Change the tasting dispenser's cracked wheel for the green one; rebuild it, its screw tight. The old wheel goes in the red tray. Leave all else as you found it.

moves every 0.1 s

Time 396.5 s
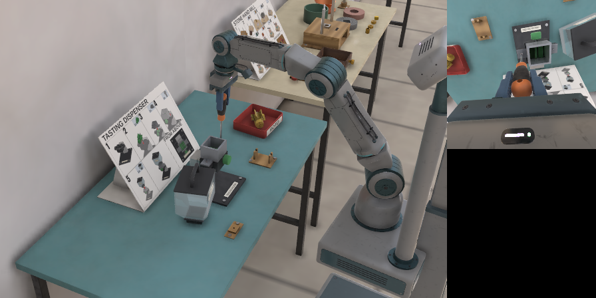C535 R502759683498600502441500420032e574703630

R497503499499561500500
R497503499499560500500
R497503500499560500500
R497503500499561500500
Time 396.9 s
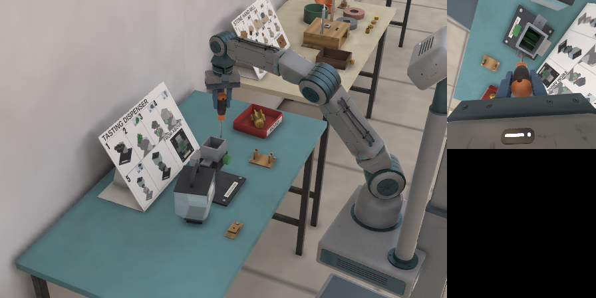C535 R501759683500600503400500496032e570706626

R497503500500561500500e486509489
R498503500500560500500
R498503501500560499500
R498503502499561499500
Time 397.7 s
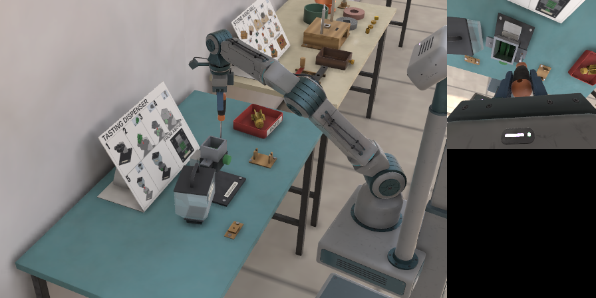C535 R500759683503600499511500599032e559714622

R500503500
R500503500500503500500
hold
hold
R500499500
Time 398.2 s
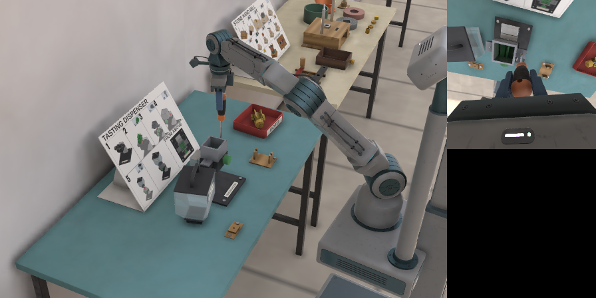C535 R500759683503600499516500599032e559715622

R500496499500496500500
R500495499500475500500
R500497499501453500500
R500499499501443501500
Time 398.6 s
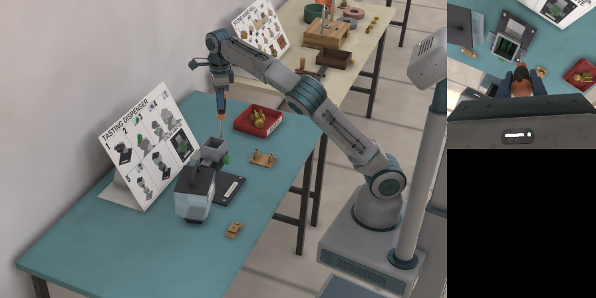C535 R500758683504600501480500598032e561713623

R501499498501441501500
R502498499501441501500e511490501
R502499499501441501500
R501500499501441500500
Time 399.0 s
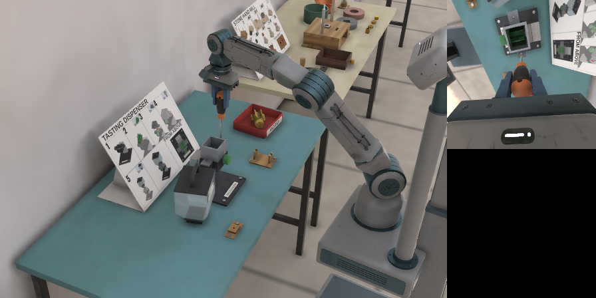C535 R500758682502600503411500546032e566708624

R502499500501441501500
R502500501501441501500
R502499501501440501500
R501499501501440500500
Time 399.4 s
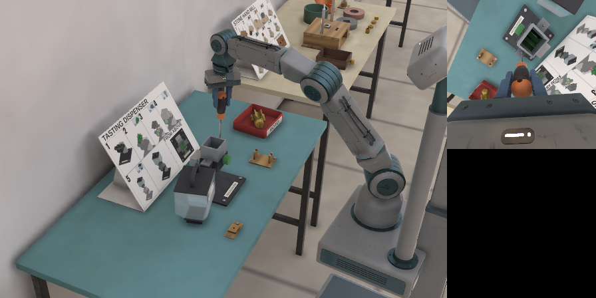C535 R501758683498600503409500459032e571705627

R502500501501441500500
R501500501501441501500e507496507
R501499502501441501500
R500499502501441501500
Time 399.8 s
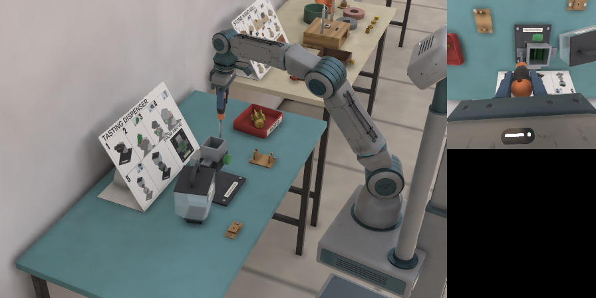C535 R501758683497600501474500403032e574703631

R501499502501441501500
R500500502501440501500
R499500501501440501500
R499500502502441501500
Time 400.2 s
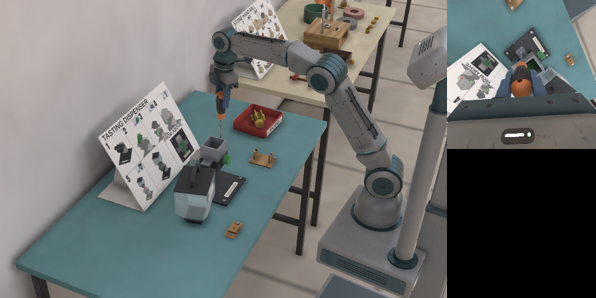C535 R501758684497600498559500420032e576703637

R500499501502441501500
R499500501501441501500e498504508
R499501501501445501500
R499504500500465501500
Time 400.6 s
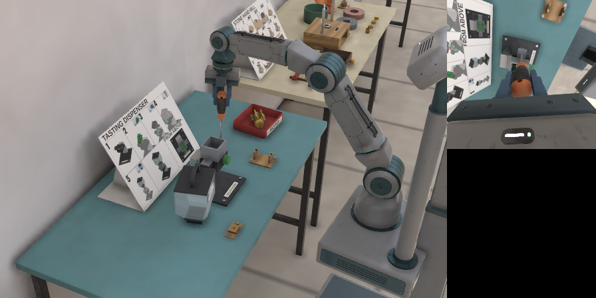C535 R501758684499600497600500493032e576704640

R500506500500491500500
R500506500500523499500
R501503499499547499500
R501503499499558499500
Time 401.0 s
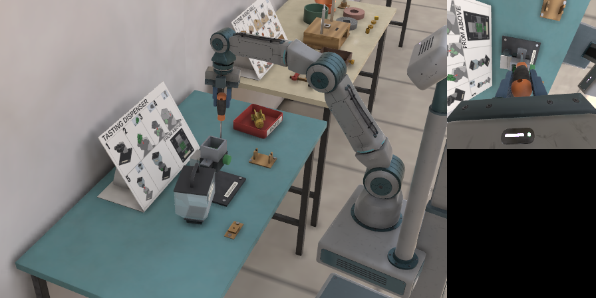C535 R501759684499600497595500470032e576704639

R501503499499560499500
R500503498499560499500
R500503499499561499500e496499486
R499503499498561499500
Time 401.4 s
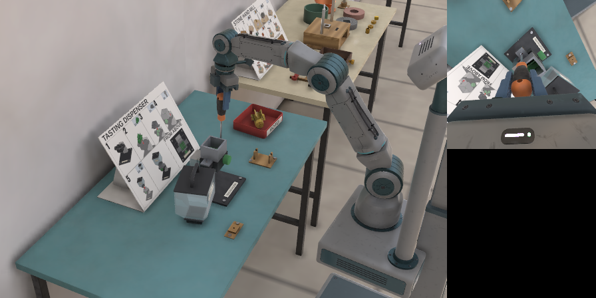C535 R502759684497600499536500407032e576703635

R499503498499561499500
R499503498499560500500
R499503498499560500500
R498503499499561500500
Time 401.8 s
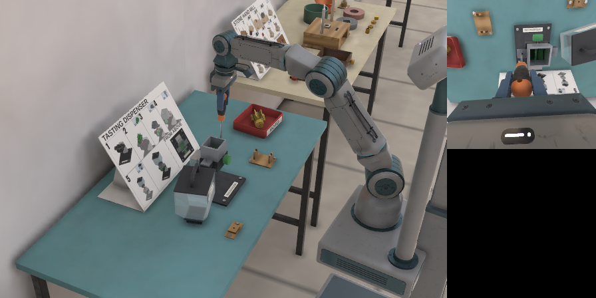C535 R502759683497600502450500413032e574703630

R497503499499561500500e489506487
R497503499499560500500
R497503499499560500500
R498503500499561500500
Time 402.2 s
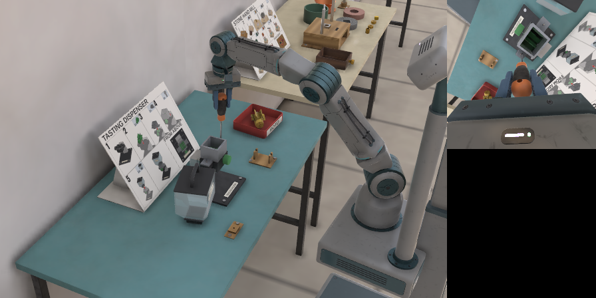C535 R501759682500600503401501485032e569706626

R498503500499561500500
R497503500499560499500e485512491
R497503501499560499500
R498503501500561499500
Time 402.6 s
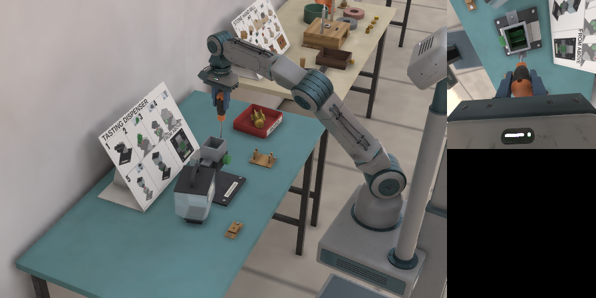C535 R500759683503600502426501568032e564710623

R499503501500561500500
R499503501500560500500
R499503502499556499500
R499503501499536499500
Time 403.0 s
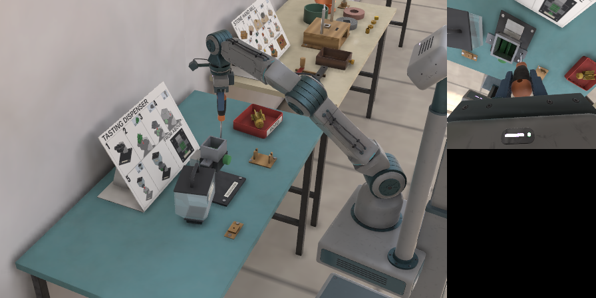C535 R500759683503600500504500600032e560714622

R499503500500514500500
hold
hold
R500499500e497503499
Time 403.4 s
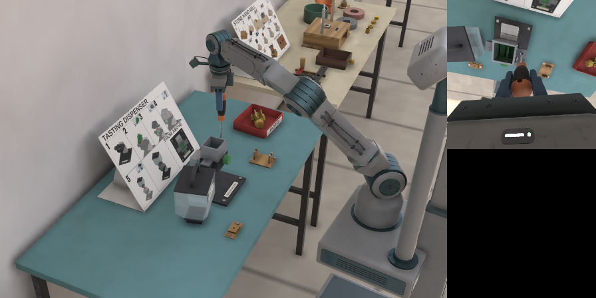C535 R500759683503600500516500599032e559714622

R500495500500496500500e498502500
R500495499500475500500
R501497499501453500500
R501499499501443501500
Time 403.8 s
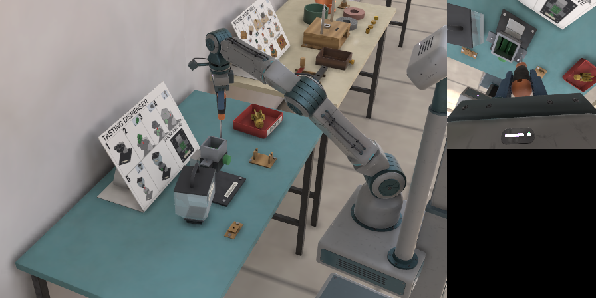C535 R500758683504600501480500598032e560713622

R501499498501441501500
R501499499501441501500
R501500500501441500500
R502500500501441500500
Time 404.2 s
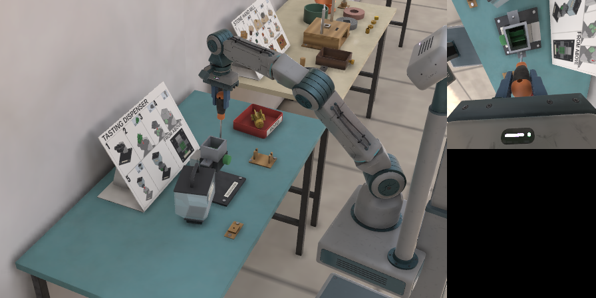C535 R500758682502600503411500546032e566709624

R502499500501441501500e512491504
R502499500501441501500
R502499500501440501500
R502499501501440501500
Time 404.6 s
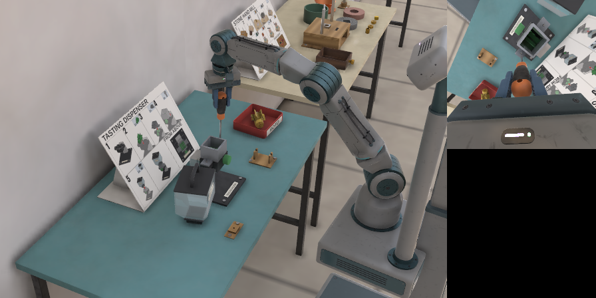C535 R501758683499600503409500459032e571705627

R502499501501441500500
R500500502501441500500
R500500502501441501500
R501499502501441501500e505498508
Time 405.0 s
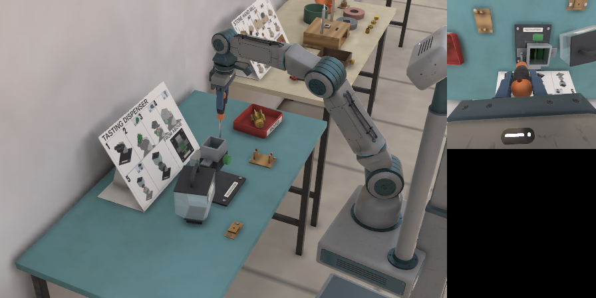C535 R501758683497600501474500403032e575703632

R501499502501441501500
R499500501501440501500
R500500502501440501500
R500500501502441501500
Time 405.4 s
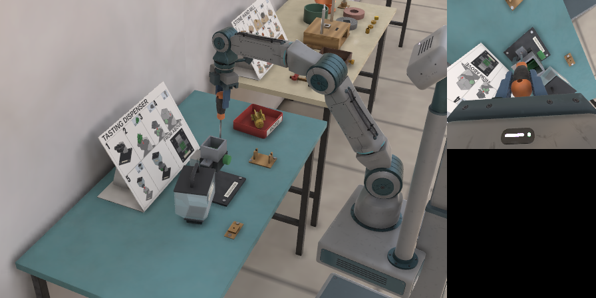C535 R501758684497600498559500420032e576703636

R499500501501441501500
R498500501501440501500
R499500501501445501500
R499504500501466501500
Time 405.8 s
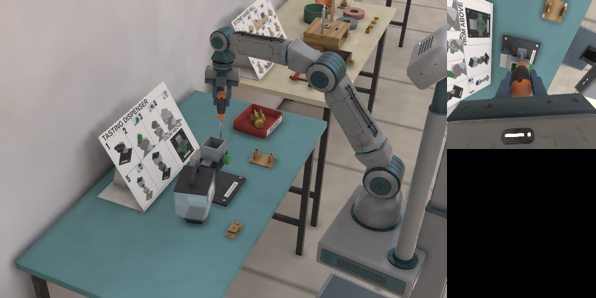C535 R501758685500600497600500493032e576704641

R500507500500492500500
R501506500499523500500e498499493
R501503500499547499500
R500503499499557499500
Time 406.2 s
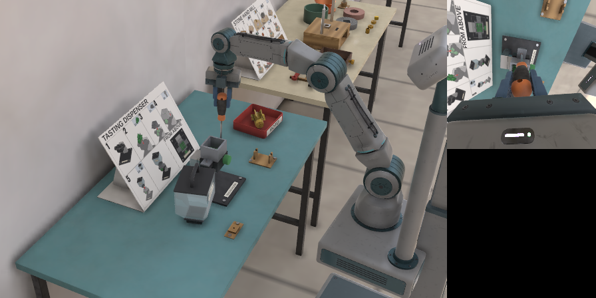C535 R501760684498600496595501469032e576704639

R500503499499560499500
R500503498499561499500
R500503498499560499500
R500503498499560500500
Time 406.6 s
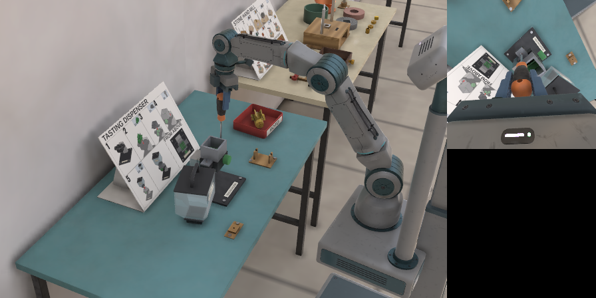C535 R502760684497600499536500407032e576703635

R499503499499561500500e495500486
R498503499499561499500
R498503498499561499500
R499503499499560500500
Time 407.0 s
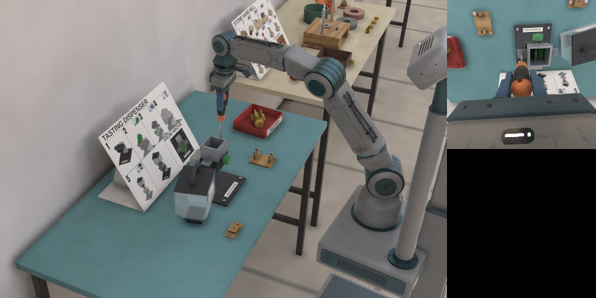C535 R502759683498600502450501414032e574703630

R498503499499560500500
R497503499499561500500e488507488
R497503499499561500500
R497503499500560500500
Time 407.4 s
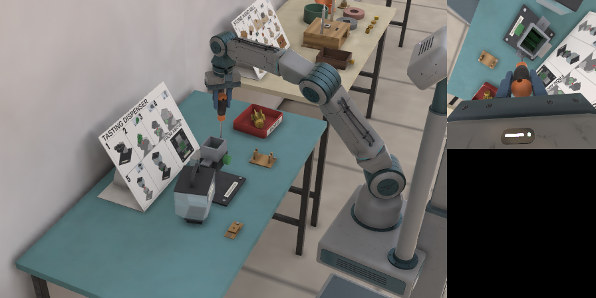C535 R501759683500600503401501485032e569706625

R497503500499560500500
R498503501499561500500
R498503501499561500500e485512492
R498503501500560499500
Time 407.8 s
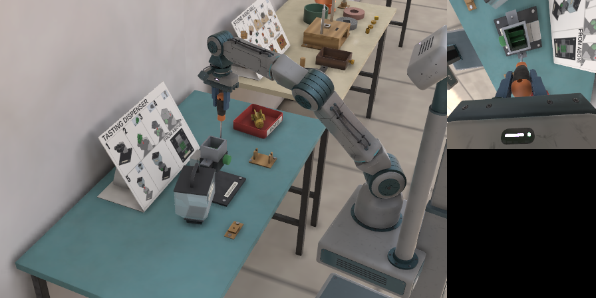C535 R501759683502600502427501568032e564710623

R498503501500560499500
R499503501499561499500
R499503502499557500500
R499503500500535499500
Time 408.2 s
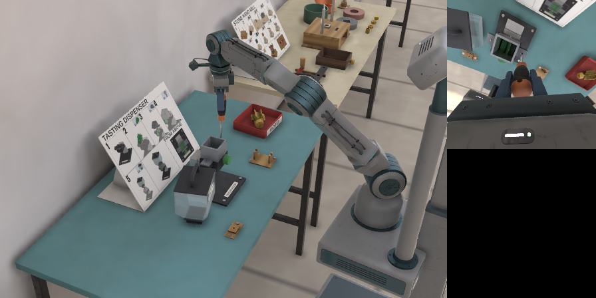C535 R500759683503600499505501600032e559714622

R499503500501513499500
R499503500500503500500
hold
hold
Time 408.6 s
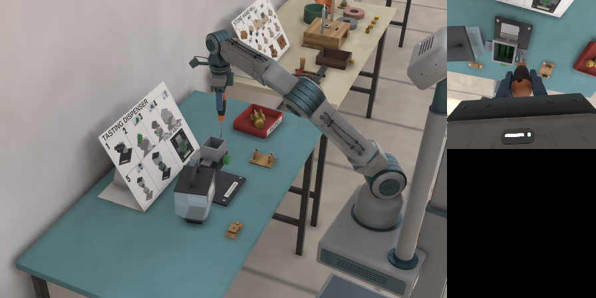C535 R500759683503600499516501599032e559715622

R499499499
R500496499500496500500
R500495499500475500500
R501496499501453501500e506493501
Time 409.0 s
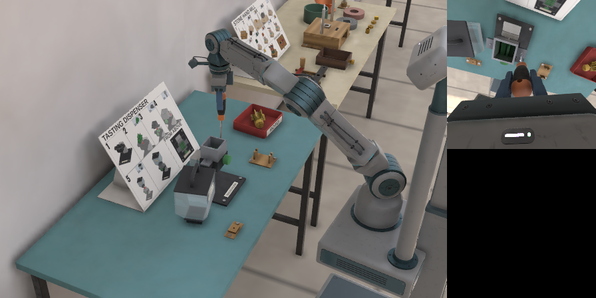C535 R500758683504600500500500600032e559714623

R501499499501443501500
R501500498501441501500
R501499499501441501500
R502499500501441500500
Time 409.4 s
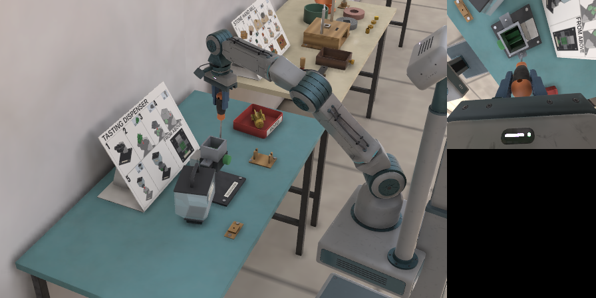C535 R500758683503600503423500564032e564710623

R502499500501441500500
R501499500501441501500
R502499500501441501500
R502499500501441501500e511493505
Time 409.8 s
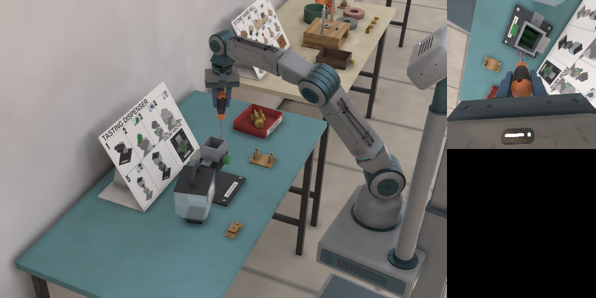C535 R501758683500600504402500481032e570705626

R501500501501441501500
R501500501501441500500
R501499502501440500500
R501499502501440501500
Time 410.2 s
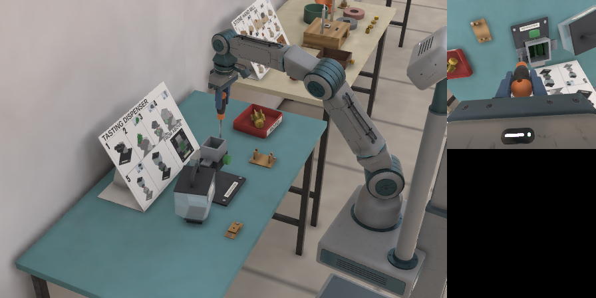C535 R501758683497600502454501411032e574703630

R501500502501441501500
R501499501501441501500
R500499501501441501500
R499500502501440501500e500501509
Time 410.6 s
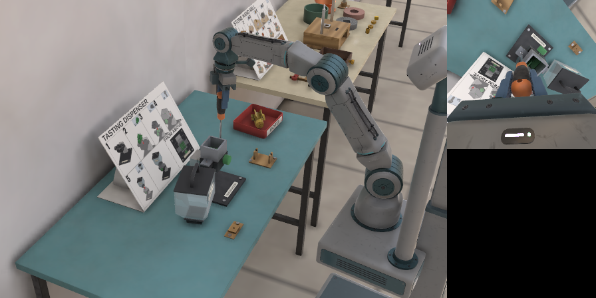C535 R501758684496600499540500408032e576703635

R499501502501440501500
R499500501501441501500
R499499501501441501500
R499500501501445501500
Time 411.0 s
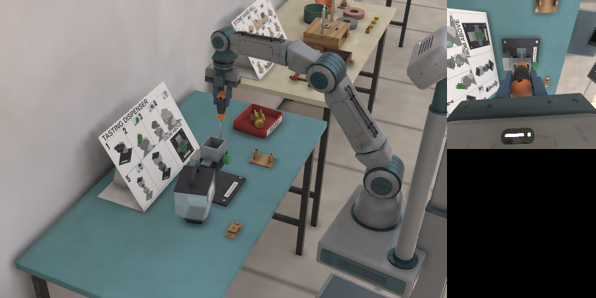C535 R501758684499600496596500474032e576704640

R499504500501465501500
R500507500500491501500
R501505500500522500500
R501503500499547499500
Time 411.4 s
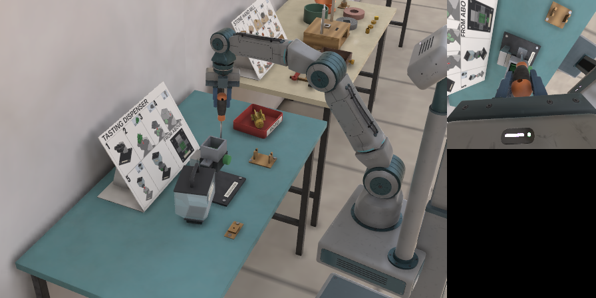C535 R501760684499600496600501490032e576704641

R501503499499558499500e499498487
R500502499499559499500
R500502498499559499500
R500502499499560499500
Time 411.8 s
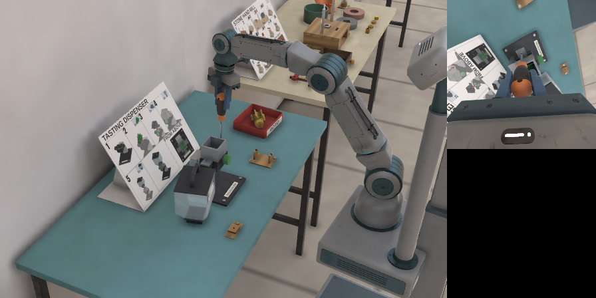C535 R502760684497600498557500418032e576703636

R500502499499560500500
R499502498499560500500
R499503498499559500500e494501486
R498503499499559500500
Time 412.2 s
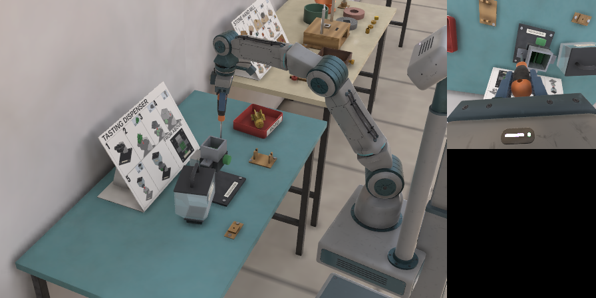C535 R502760683496600502473501404032e575703631

R498503499499560500500
R498503499499560500500
R497503499499560500500
R497503500499560500500e486509489
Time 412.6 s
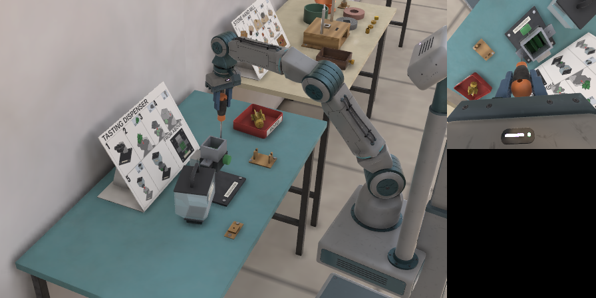C535 R501759683499600504409501459032e571705627

R497503500499560500500
R497503500499556500500
R498503500500536500500
hold
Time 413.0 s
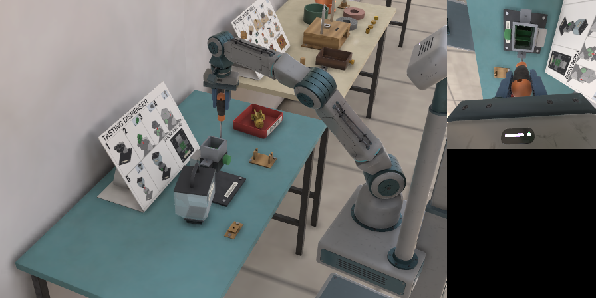C535 R501759682502600504405501530032e566708624

hold
hold
R499503501500518500500
R499503501500534500500
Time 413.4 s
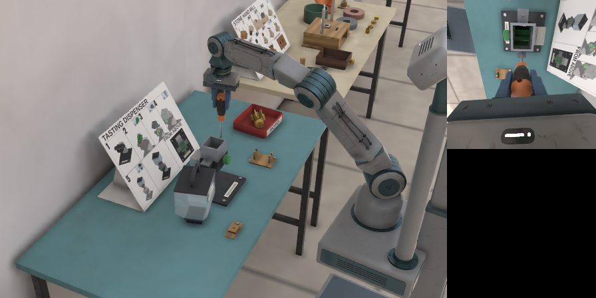C535 R501759682502600504408501539032e566709623

R498503501500541499500
R499503501500539499500
R499503500500525500500
R500503500500511500500
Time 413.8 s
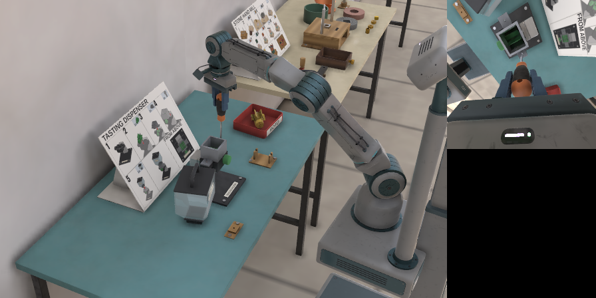C535 R500759682504600502435501576032e563711623

hold
R500503501500504500500
hold
R500502500500504500507
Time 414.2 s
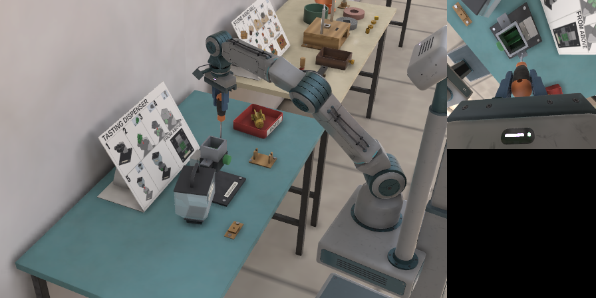C535 R500759682504600502436500577032e563711623

R500496500500502500500
R500488501500499500500
R502475505501495499500
R504470511504491498500
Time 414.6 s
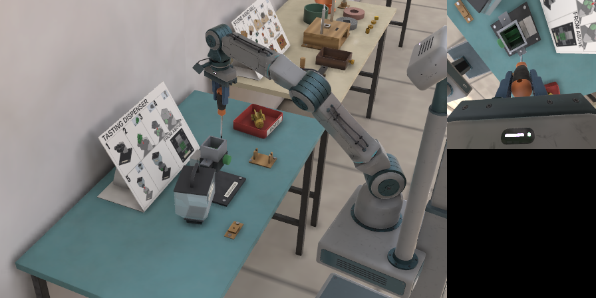C535 R501752684505600504433500574033e563711625

R505485527508486495500
R507499542512481492500e488512511
R508507554516478489500e486514510
R509510560518476487500
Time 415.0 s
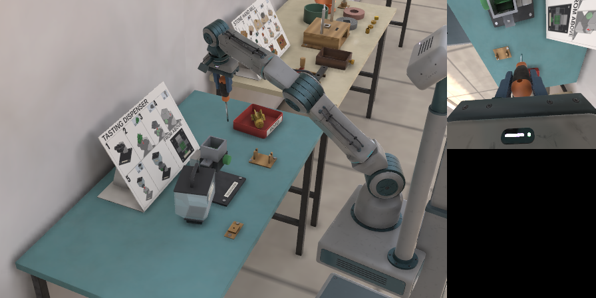C535 R504752703514596525414499552033e559715630

R509511563519474485500
R508510563519473484500
R506507560518472483500
R504504558517471482500
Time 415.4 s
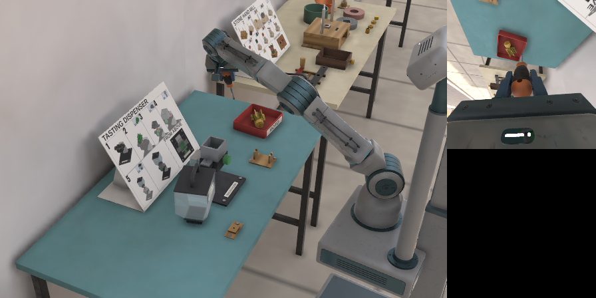C535 R507755729520581555402514514033e555720634

R503502554516472480500
R500500548515472478500
R498498543514472477500
R496498539514473477500
